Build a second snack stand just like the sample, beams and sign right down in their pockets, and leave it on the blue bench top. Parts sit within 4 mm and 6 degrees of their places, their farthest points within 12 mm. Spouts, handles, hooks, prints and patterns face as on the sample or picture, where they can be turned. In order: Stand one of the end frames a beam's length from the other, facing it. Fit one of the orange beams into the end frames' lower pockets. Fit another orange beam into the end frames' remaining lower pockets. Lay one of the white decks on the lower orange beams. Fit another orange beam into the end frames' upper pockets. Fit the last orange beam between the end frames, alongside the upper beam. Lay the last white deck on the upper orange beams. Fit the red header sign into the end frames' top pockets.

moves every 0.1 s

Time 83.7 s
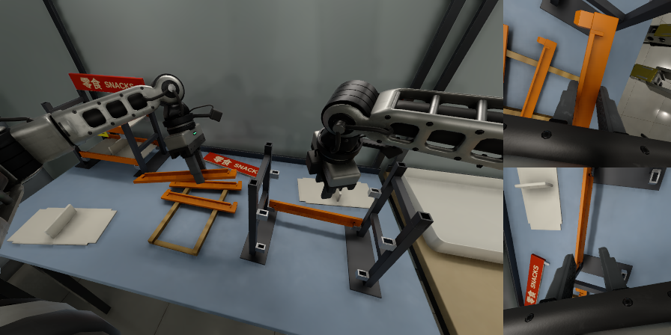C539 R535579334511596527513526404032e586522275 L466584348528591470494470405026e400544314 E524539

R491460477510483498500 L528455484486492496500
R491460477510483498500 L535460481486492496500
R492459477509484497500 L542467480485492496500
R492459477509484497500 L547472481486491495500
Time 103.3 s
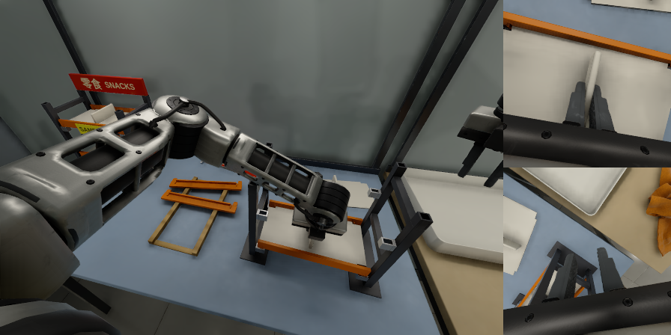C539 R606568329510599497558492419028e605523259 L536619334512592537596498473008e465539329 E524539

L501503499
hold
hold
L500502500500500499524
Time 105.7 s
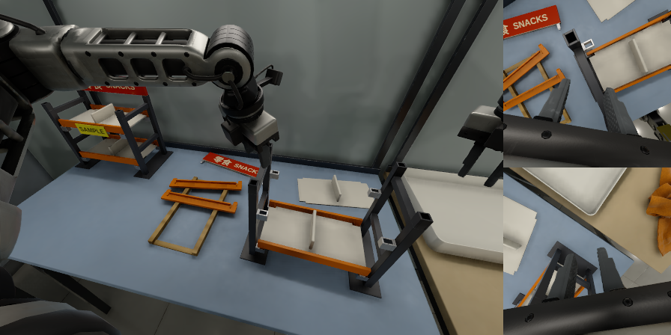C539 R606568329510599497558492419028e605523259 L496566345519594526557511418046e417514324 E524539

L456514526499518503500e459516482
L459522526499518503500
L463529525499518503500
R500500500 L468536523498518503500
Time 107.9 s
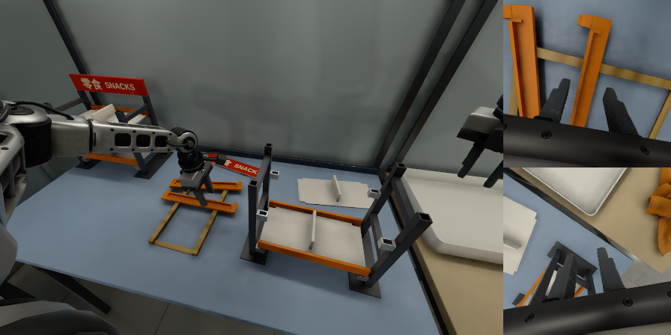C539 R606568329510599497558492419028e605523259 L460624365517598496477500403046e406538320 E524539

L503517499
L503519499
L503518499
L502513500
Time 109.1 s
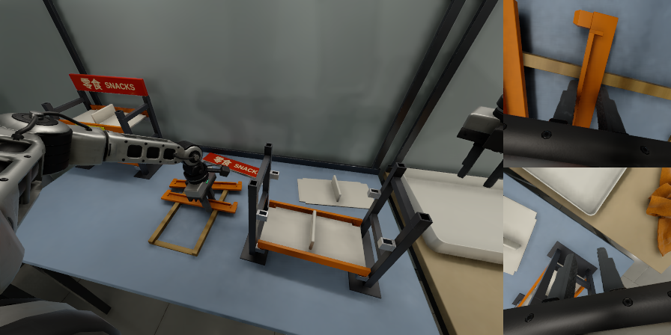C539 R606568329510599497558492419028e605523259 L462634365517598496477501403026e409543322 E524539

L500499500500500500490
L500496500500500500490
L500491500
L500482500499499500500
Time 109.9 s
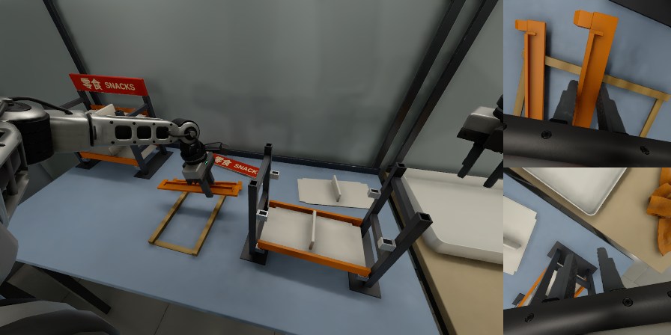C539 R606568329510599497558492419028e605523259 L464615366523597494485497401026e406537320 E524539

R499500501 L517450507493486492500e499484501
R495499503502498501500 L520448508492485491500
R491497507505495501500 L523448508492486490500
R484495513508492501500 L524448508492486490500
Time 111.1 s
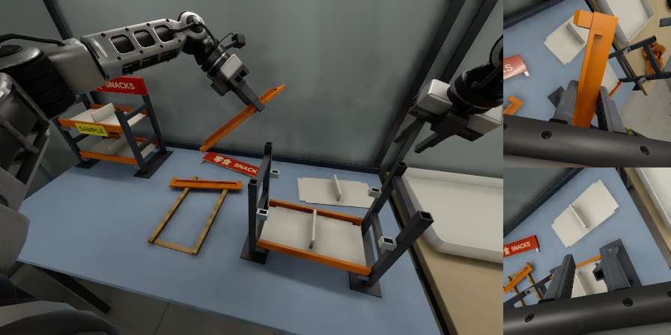C539 R578559349493590542585527455034e605525259 L503550377570571492535456417026e418521326 E524539

R469492522514487502500 L545463508493487488500
R469491521515487502500 L548468508494487488500
R469491521515486503500 L550475508494487487500
R470490521514486503500 L552486509495486487500
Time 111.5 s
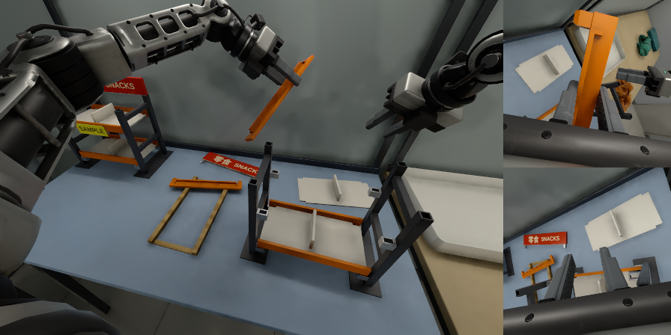C539 R565555359480579558591538481034e604528261 L524538380583556501541442430026e428519329 E524539

R470491520514487502500 L551499510495486488500
R472491519513488502500 L546514511495487488500
R474492517512489503500 L540526511496487487500
R480493513509492502500 L531533511496487488500
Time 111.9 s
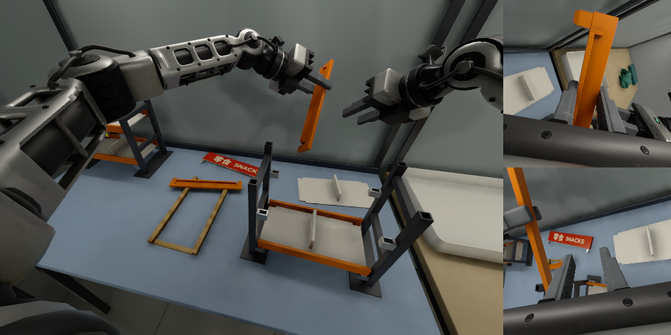C539 R553552366466566567590542504034e600532265 L544544385590541515541429443026e437525331 E524539

R486496508506495501500 L523534509497489491500
R494498504504497501500 L514527506498492494500
R498499501 L507518504499495496500
R500499500500500500500 L503509502
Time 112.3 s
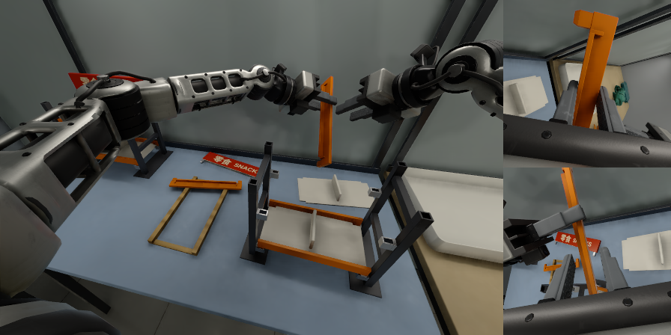C539 R550551368463563569590543509034e599534266 L549554388591533523540424449026e441533332 E524539

hold
L499500500500500500500
hold
R500501500
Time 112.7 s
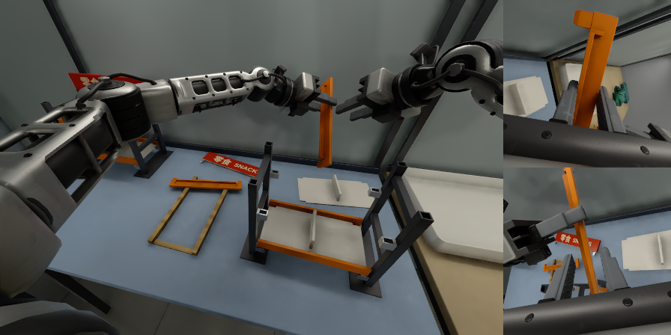C539 R550551368463563569590543509034e599533266 L549554388591533523540424449026e441534332 E524539

R498503503
R496506507
R493510511
R492514515
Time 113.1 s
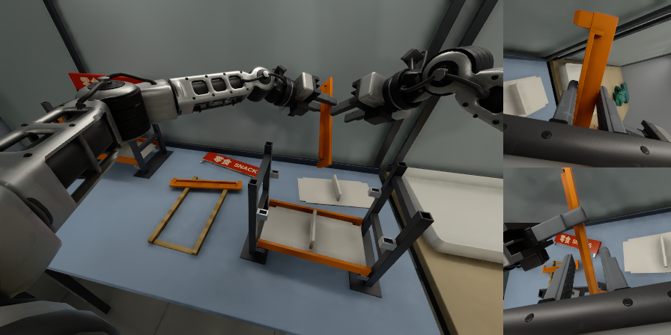C539 R548554372463563568590543509034e597534268 L549555388591533523541424449026e441534332 E524539

R491515516
R492514515
R494509511
R496506506
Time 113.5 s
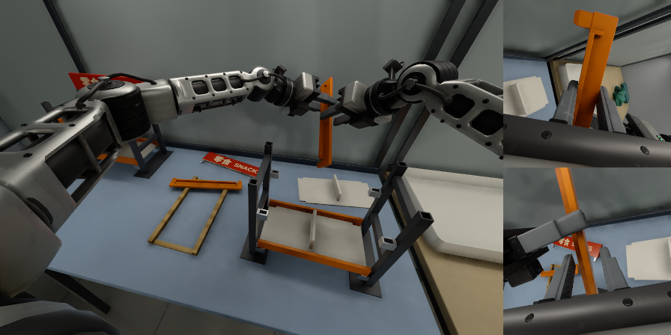C539 R545559377463563568590543509034e591537273 L549555388591533523541424449026e441534332 E524539

hold
hold
R500500500500501500466
hold
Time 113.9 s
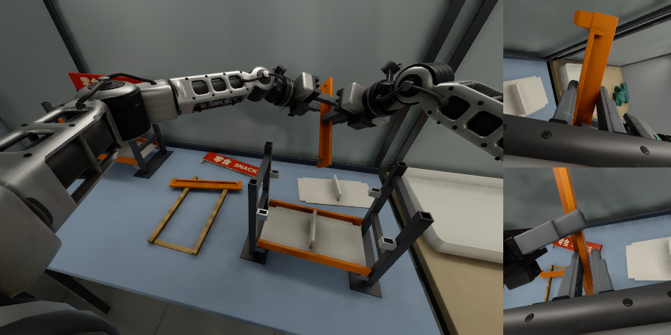C539 R544560378464563569590543508007e590537273 L549555388591533523540424449026e441534332 E524539

hold
hold
L500500500500500500520
hold
hold
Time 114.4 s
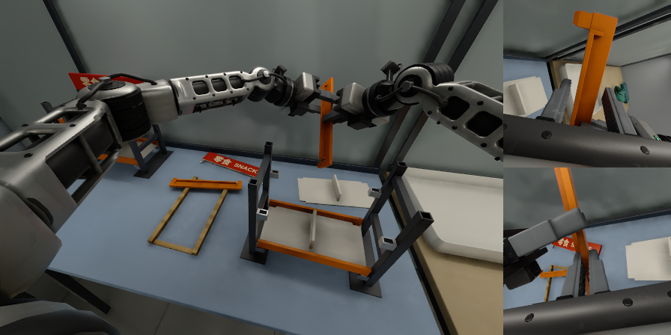C539 R545560378464563569590543508007e590537273 L549554388591533523540424449046e441534332 E524539

hold
L499500499
L494498498
R500499500500499499500 L488496497
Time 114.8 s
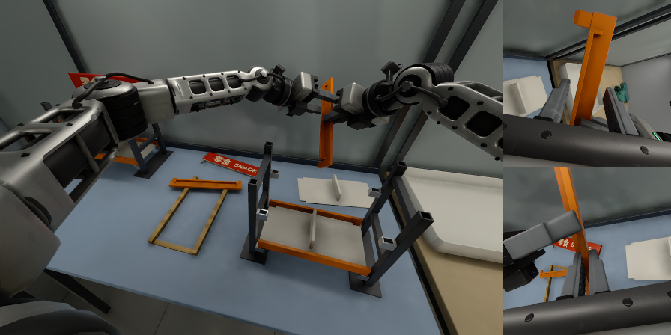C539 R545560378464563569590542508007e590537273 L547554387591533523540424449046e440533332 E524539

R499498499499498498500 L476493494501501501500
R498498497499496498500 L465490490501502503500
R498497494499493496500 L455489487503503506500e457480489
R498496491499489493500 L450491484504504509500e456479486
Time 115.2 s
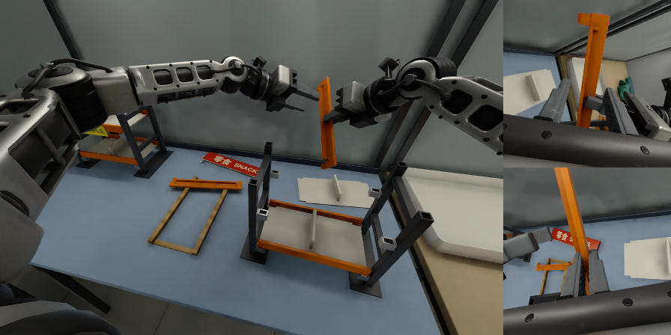C539 R544559376462566564591538515007e590536274 L531550383590538522544428445046e426528329 E524539

R497495489498486491500 L447491483505505511500
R496495488498484490500 L446492483505506513500
R497494488498484490500 L446493483505507513500
R498493488497484490500 L446493483505507513500
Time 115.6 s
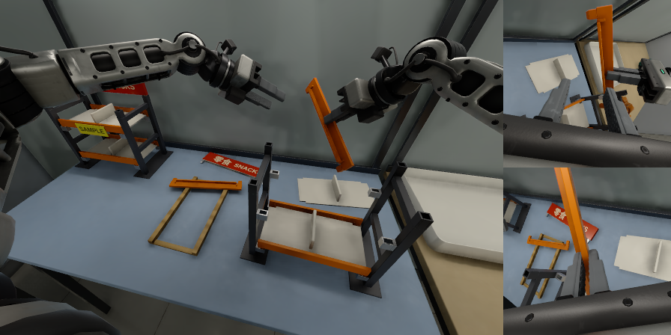C539 R543557371458574553590525536007e588533275 L508547375583552518550441436046e408523321 E524539

R498493488497484490500 L446493483506507513500
R498494489498484490500 L446493483506507513500
R499493489498483490500 L452493485504506511500
R498493488498483490500 L461494488503505509500
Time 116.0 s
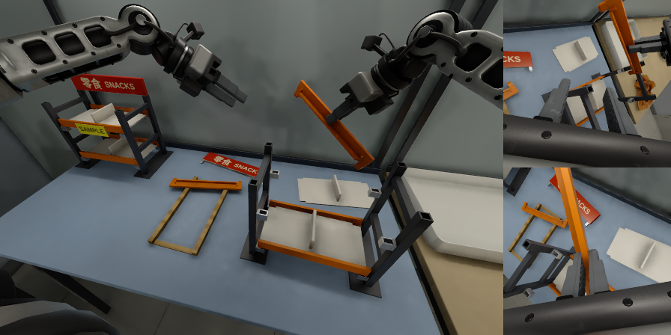C539 R542554366458582539581513557007e585528277 L486544368575564515553455428046e395522311 E524539

R498494487498484490500 L474497493503503507500
R499496487497484490500 L486498496502502504500
R500496487497483491500 L494499498
R499496487497483491500
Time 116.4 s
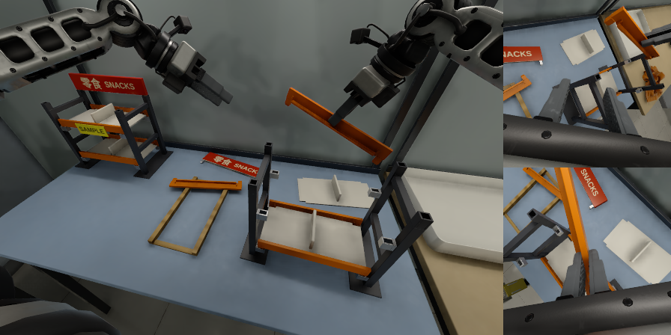C539 R542552360463589526565505576007e581523278 L480543366572568515553460426046e392523308 E524539

R499497487498483491500
R499498486498484491500
R500500486497484491500
R500501487497484491500
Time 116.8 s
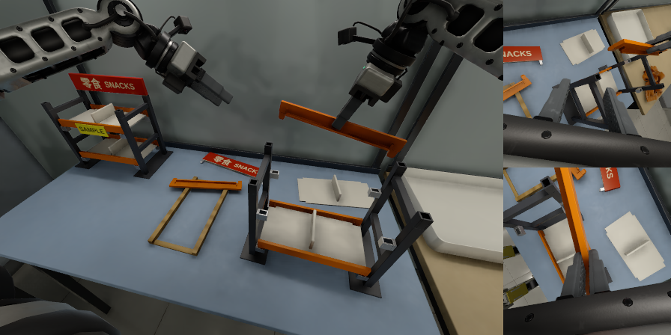C539 R541552354470594514545500590007e578520279 L480543366572568515553460426046e392523308 E524539

R500502488497485491500
R500503489497487492500
R500502493498491495500
R500502496499494497500
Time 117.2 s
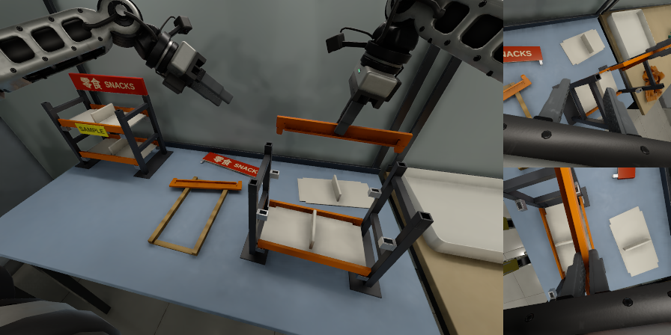C539 R541553350478597507529500596007e575519280 L481543366572568515553460426046e392523308 E524539

hold
hold
hold
R499505500
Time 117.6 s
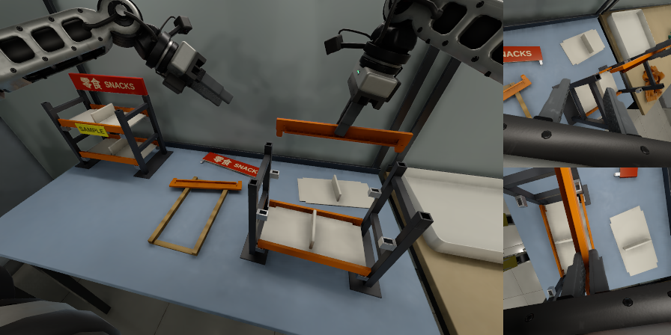C539 R541553350479598506527500596007e575518280 L481543366572568515553460426046e392523308 E524539

R499511499
R500519499500500501500
R500524500
R500531501
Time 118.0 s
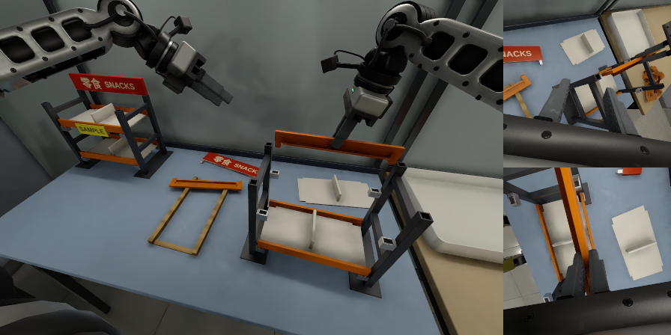C539 R541562350478597506527500596007e577523280 L481543366572568515553460426046e392523308 E524539

R499534500
R500534500
R501531500
R500526500
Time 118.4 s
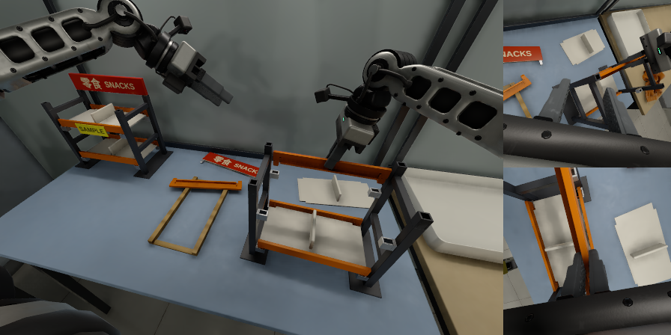C539 R541577350478597506527500596007e579531280 L481543366572568515553460426046e392523308 E524539

R500521500
R500516500
R500514500
R500512500
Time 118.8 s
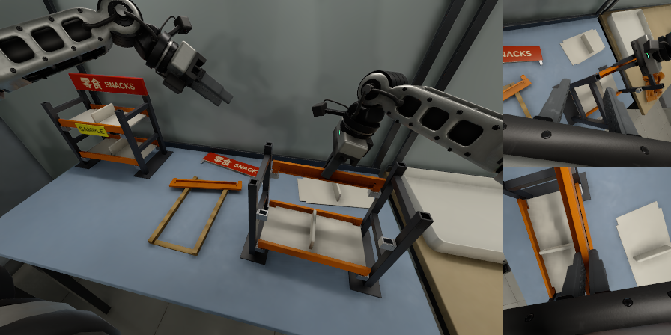C539 R541584350478597507527500596007e580535279 L481543366572568515553460426046e392523308 E524539

R500512499500500500500
R500510500
R500508500
hold
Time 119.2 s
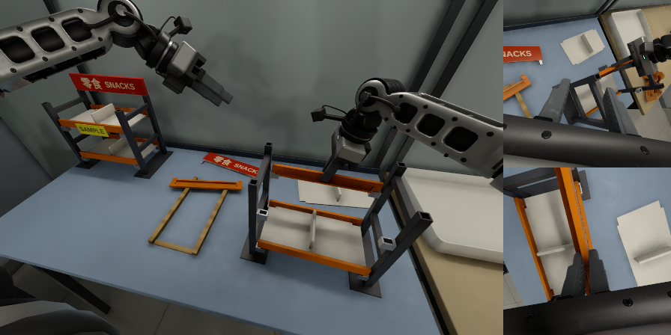C539 R541586350478597507527500596007e580536279 L481543366572568515553460426046e392523308 E524539

hold
hold
R500503500
R500501500500500500521
R500500500
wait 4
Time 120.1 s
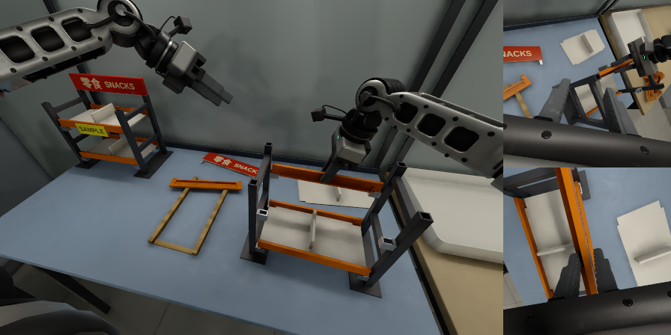C539 R541586350478597507527500596028e580536279 L481543366572568515553460426046e392523308 E524539

hold
hold
R500499499
R501494499
R502486499
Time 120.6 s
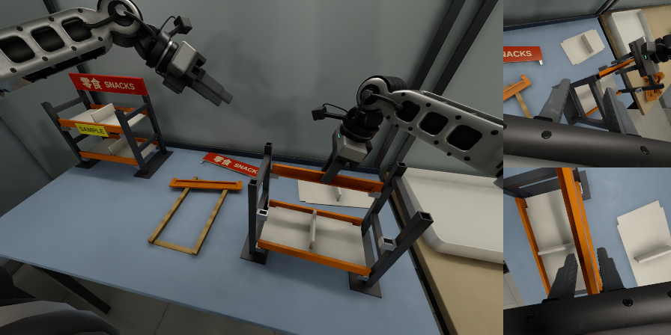C539 R541584350478597507527500596028e581536279 L481543366572568515553460426046e392523308 E524539

R504474499
R505463499
R505453499
R503449499
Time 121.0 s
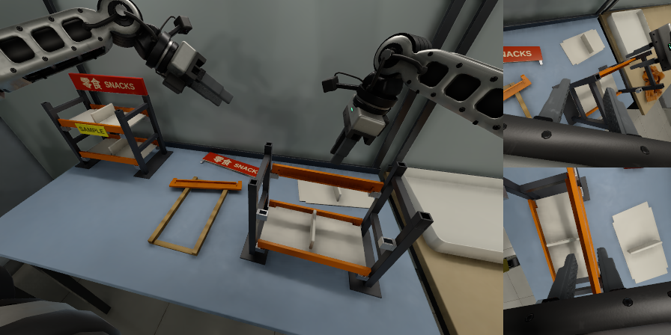C539 R543567349478597507527499596028e581528279 L481543366572568515553460426046e392523308 E524539

R501453499
R500462500
R500476500
R500487500
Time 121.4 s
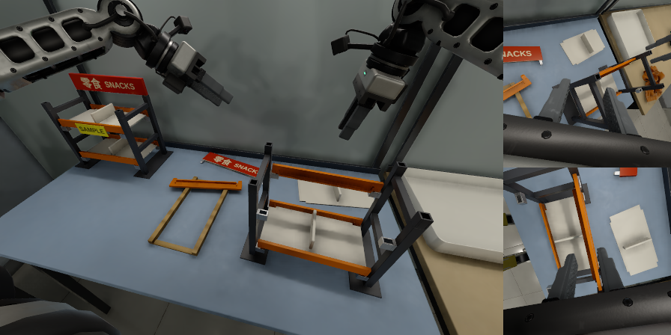C539 R544553349478597507527499596028e578519279 L481543366572568515553460426046e392523308 E524539

hold
hold
hold
hold
R500500500 B500500499
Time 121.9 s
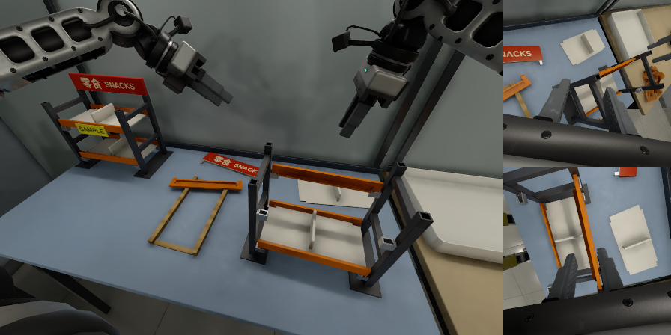C539 R543552349478597507527500596028e578518279 L481543366572568515553460426046e392523308 E524539

B502500491
B506500476
L502500501 B511500459
R503501501 L503500501 B515499445
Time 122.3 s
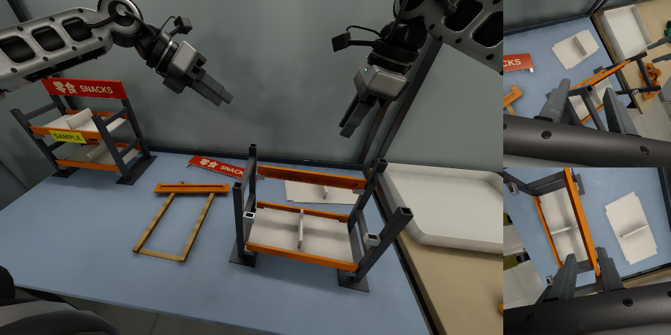C539 R544552349478597507527499596028e576518280 L481543367572568515553459426046e390523305 E524539

B517499437
L502500500 B517499434
R500500499 B516499436
B515499442
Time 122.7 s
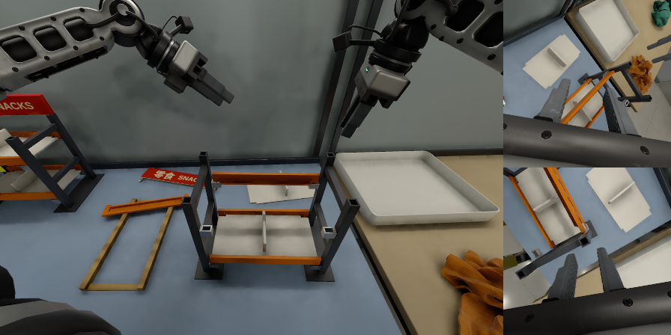C539 R544552349478597507527499596028e576518280 L481543367572568515553459426046e390523305 E524539

B512499454
B508500470
R498499500 L498500499 B503500487
R497499500 L496499499
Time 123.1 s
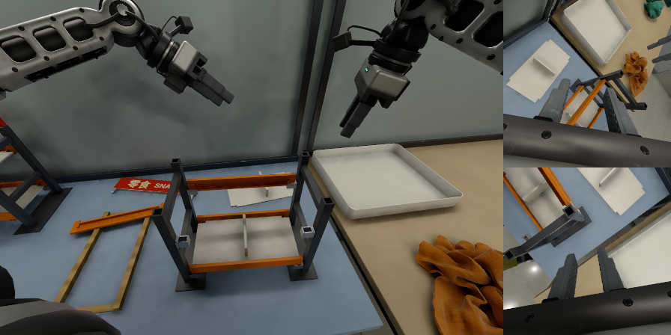C539 R544552349477597507527500596028e578518279 L481543367572568515553460426046e392523308 E524539

hold
hold
hold
E501501
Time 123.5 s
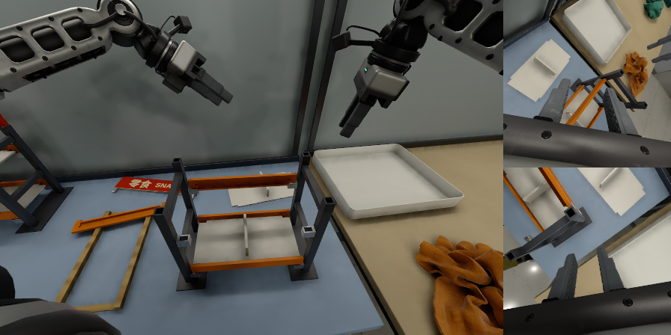C539 R544552349478597507527500596028e577518279 L481543367572568515553460426046e392523308 E524539

E516508
E542520
E568531
E577535
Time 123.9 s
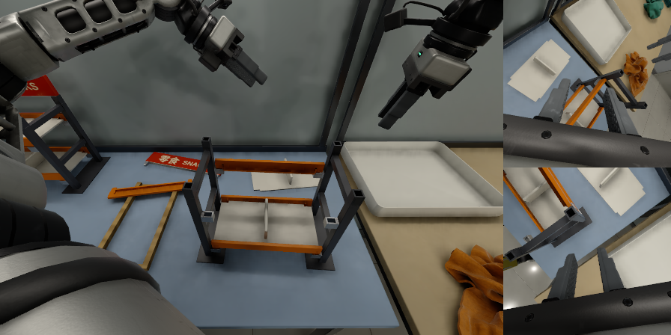C544 R564550339479597511544499590028e585517264 L505541368574568501539460417046e407521327 E535544

E563529
hold
hold
hold
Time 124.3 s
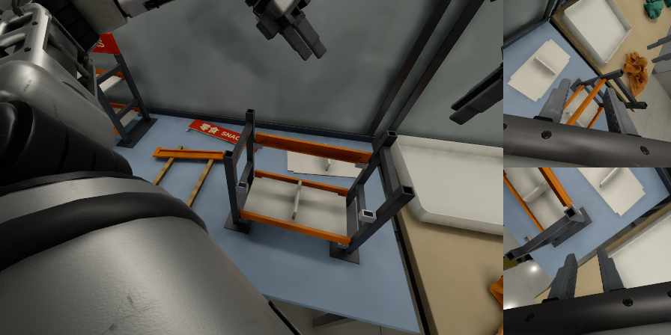C548 R581549327481597514559499581028e589516250 L528540365573568489524460412046e425520342 E545549

hold
hold
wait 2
L492507501501501503500
L483515503501502506500
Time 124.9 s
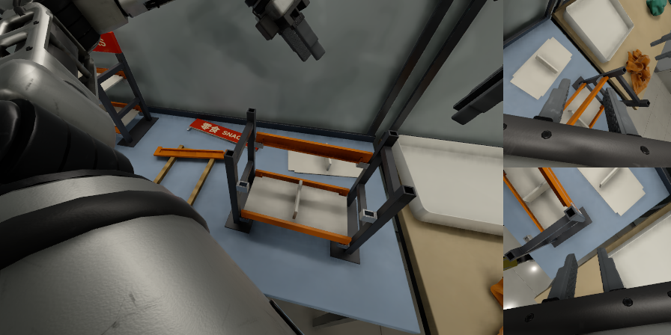C548 R581549327481597514559500581028e589516250 L526542366571570488524461411046e424520342 E545549

L473525505502504509500
L465532507503505512500
L460537507503506515500
L457540508503506516500
